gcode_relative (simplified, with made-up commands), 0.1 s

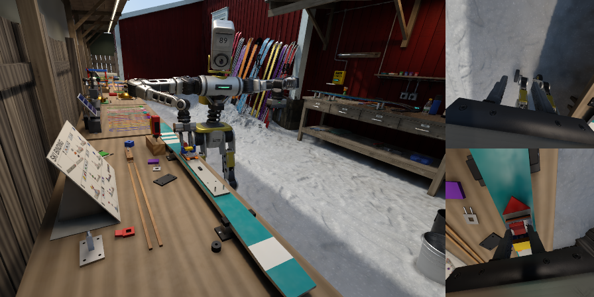R 343 -318 117, 22 1 -97, -3 100 0, 31. L 370 222 234, 0 0 -100, 0 -100 0, 50. Base. Camera 1368 -633 515, -83 43 -36, 44 90 6

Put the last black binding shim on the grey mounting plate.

T1 G91 G1 X-0.2 Y-0.2 Z11.4 A0.0 B0.0 C-1.0 S31.3
